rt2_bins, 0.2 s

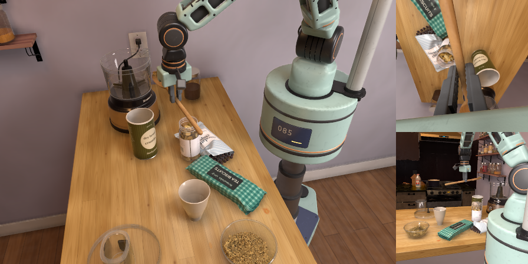R 475 -272 1300, -4 -6 -100, 89 -47 -1, 11. Camera 1099 248 1841, -64 -45 -63, -56 83 -2

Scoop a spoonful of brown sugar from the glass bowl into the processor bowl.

0 120 92 132 128 129 111 254
